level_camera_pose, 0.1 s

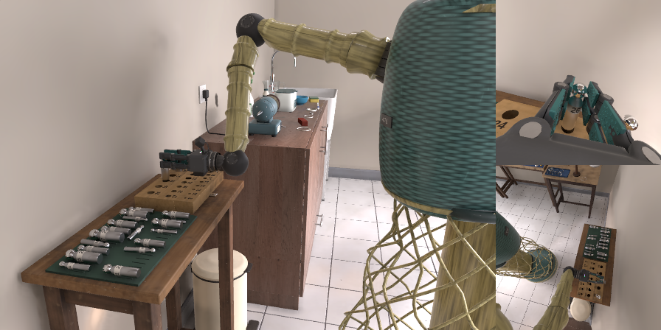R -265 393 1275, -97 2 24, 24 0 97, 25. Camera 510, 0 31 95, 100 0 0
R434598569403502524524500597025

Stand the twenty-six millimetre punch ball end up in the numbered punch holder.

R434600569403501524524500597000
